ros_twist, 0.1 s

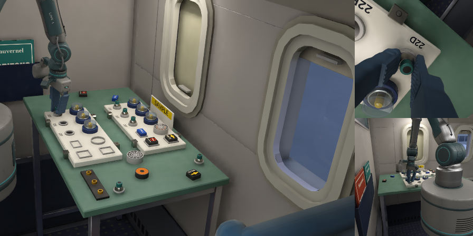R 360 170 45, -5 12 -99, -32 94 13, 21. Base. Camera -17 -1403 755, 47 78 -41, 88 -47 9

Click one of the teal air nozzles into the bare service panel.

twist: {linear: {x: 0.002, y: -0.006, z: 0.000}, angular: {x: 0.00, y: 0.00, z: 0.00}}
gripper: {position: 0.036}
cmd_vel: {linear: {x: 0.000, y: 0.000}, angular: {z: 0.00}}
